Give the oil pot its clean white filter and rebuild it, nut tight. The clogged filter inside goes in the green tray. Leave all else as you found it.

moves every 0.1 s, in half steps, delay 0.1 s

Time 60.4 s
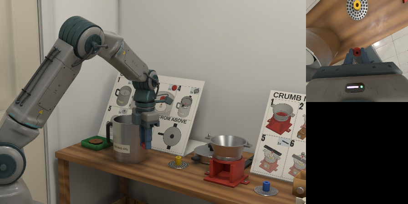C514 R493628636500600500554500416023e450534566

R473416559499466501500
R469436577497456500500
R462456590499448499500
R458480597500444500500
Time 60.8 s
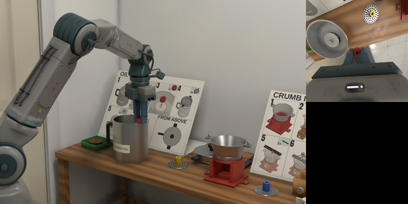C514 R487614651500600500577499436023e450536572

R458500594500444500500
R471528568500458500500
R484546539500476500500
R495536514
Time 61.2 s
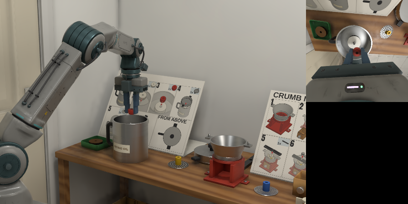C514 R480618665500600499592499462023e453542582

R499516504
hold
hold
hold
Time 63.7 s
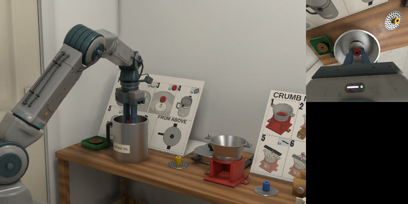C514 R480626665500600500545500410023e450542586

R500502500503618500500
R500502500503618500500
R500502500503616500500
R500502500503616500500
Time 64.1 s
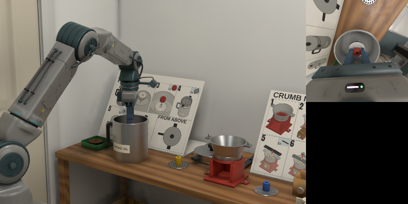C514 R480626665500600500473500404023e444540589

R500502500503616500500
R500502500503618500500
R500502500503618500500
R500502500503616500500
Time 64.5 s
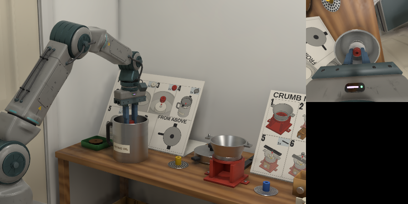C514 R480626665500600499411500455023e440540591

R500502500503616500500
R500502500503616500500
R500502500503616500500
R500502500503616500500
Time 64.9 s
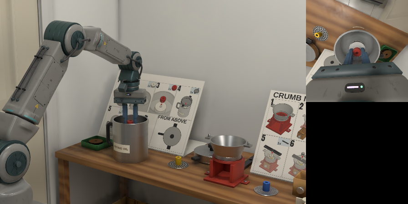C514 R480626665500600500407500536023e435539594

R500502500503618500500
R500502500501618501500
R500502500501616501500
R500502500503616500500
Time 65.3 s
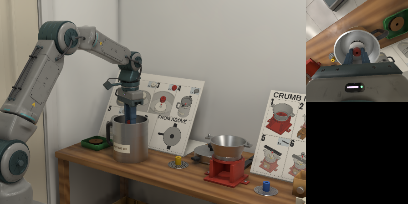C514 R480626665500600500464500593023e430539597

R500502500503616500500
R500502500503616500500
R500504500501616501500
R500504500503616500500
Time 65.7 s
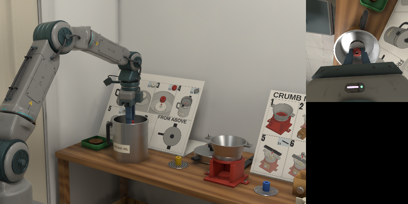C514 R480626665500600499554501584023e426540601

R500504500503618500500
R500504500503618500500
R500504500503616500500
R500504500503616500500
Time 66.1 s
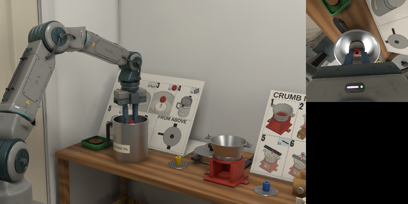C514 R480627665500600500596500526023e421542604

R500504500501616501500
R500504500501616501500
R500504500501610501513
R500504500500570500500
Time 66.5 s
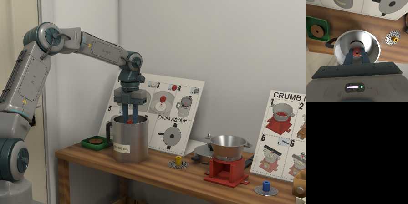C514 R480627665500600500585500447023e417544608

R500504500500528500500
hold
hold
hold
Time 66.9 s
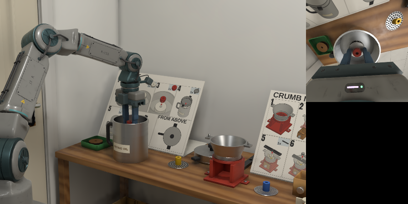C514 R480627665500600500571500430036e416544609

R500500500500454500500
R500498500500406500500
R501498499500384500500
R501500499500384500500
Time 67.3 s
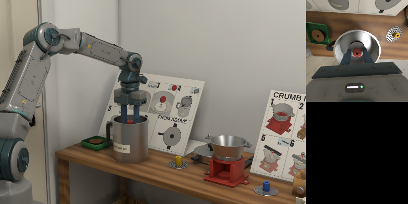C514 R480627665500600500597500475036e419543606

R500500500499384499500
R500498500499384499500
R500498500500384500500
R500498500500384500500
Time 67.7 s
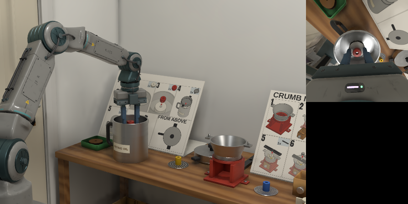C514 R480627666500600500584500555036e424541602

R501500499500384500500
R499500499500382500500
R500500500499382499500
R500498500499384499500
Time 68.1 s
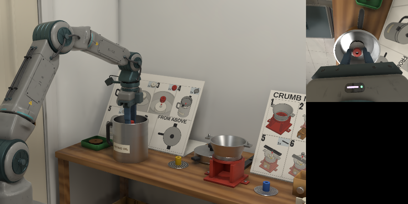C514 R480627665500600500505500600036e428539599

R500498500500384500500
R500498500500384500500
R500500500499384499500
R499500501499384499500
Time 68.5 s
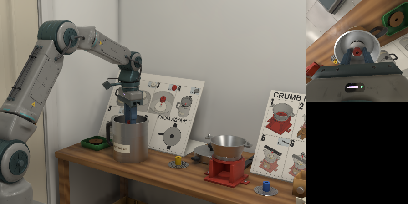C514 R480627666501600500429500571036e433539595

R500500500499384499500
R501498499499384499500
R500500500497384500500
R500500500497384500500
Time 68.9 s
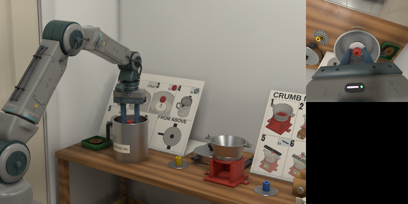C514 R480626666500600500400500495036e437539593

R500500500500384500500
R500498500500384500500
R500500500499384499500
R500500500499384499500
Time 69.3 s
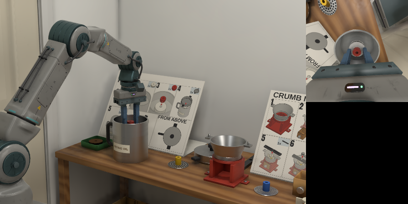C514 R480626666500600500436500423036e442540590

R499500499499384499500
R501498499497384500500
R500500500497382500500
R500500500500382500500
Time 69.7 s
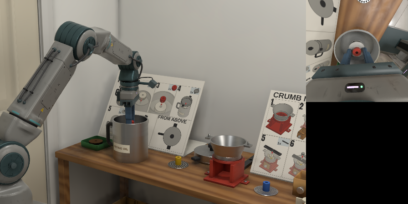C514 R480626665500600500515500401036e447541587

R500500500500384500500
R500500500499384499500
R500500500497384500500
R500500500497392500500
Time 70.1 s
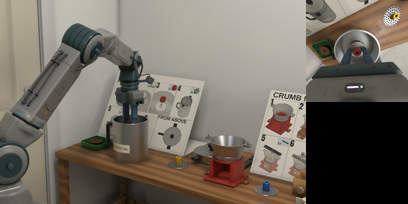C514 R480626665500600500583499444036e452543585

R500498500500430500500e525512487
R500500500
R501500499500496500500
R500500500500500500464
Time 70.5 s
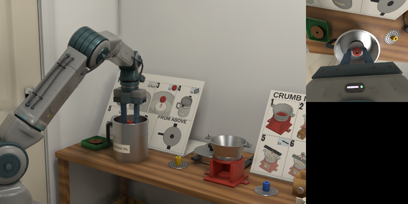C514 R480626665501600500593500463036e455544583

hold
hold
hold
R500500500500508500500
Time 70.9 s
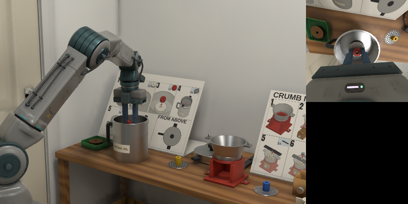C514 R480626665500600500593500463025e455544583

R500500500500546500500
R500500500501590501500
R500500500501612501500
R500500500503616500500
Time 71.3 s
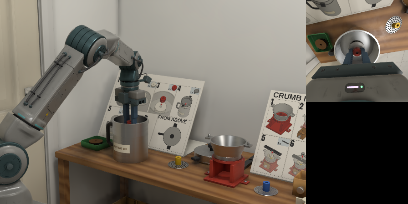C514 R480626665500600500562500421025e452543585

R500500500503616500500
R500500500501616501500
R500500500501616501500
R500500500501616501500
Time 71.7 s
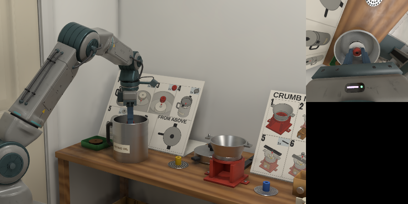C514 R480626665500600500473500404025e446541587

R500500500501616499500
R500500500501616499500
R500500500503618500500
R500500500503618500500
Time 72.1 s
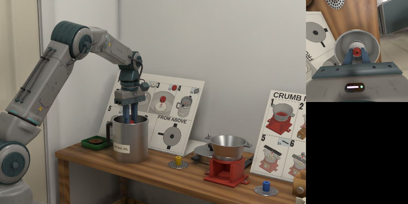C514 R480626665500600500410500455025e441540590

R500500500503616500500
R500500500501616499500
R500500500501616499500
R500500500501616501500
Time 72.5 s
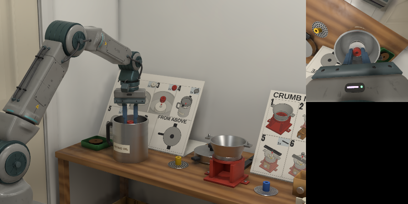C514 R480626665500600500407500536025e436539593

R500500500501616501500
R500500500501616501500
R500500500500616500500
R500500500500618500500
